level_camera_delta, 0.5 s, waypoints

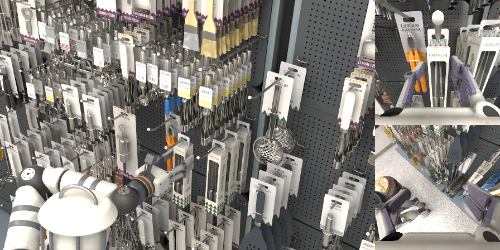R 174 919 760, -19 73 65, 98 14 13, 120. L 3 895 1208, 59 0 81, 81 1 -59, 58. Camera 2050, 2 54 84, 100 -3 0

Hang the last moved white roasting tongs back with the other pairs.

R500500500500500500500 L505500506500501500481
